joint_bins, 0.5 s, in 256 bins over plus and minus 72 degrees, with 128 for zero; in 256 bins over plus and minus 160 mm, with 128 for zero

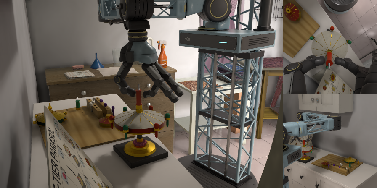R joints 29 90 91 102 -89 91 -47, 692 222 1011, 0 1 -100, -49 87 1, 25, tips 0 -26 158, 30 125 157, 0 23 160, -30 125 157. Torso joints 635. Base. Camera 1204 899 1283, -58 -76 -30, -79 61 -2

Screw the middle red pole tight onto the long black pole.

128 128 128 128 128 128 52 43 128 128 128 128 128 128 128 128 128 128 128 128 128 128 128 128
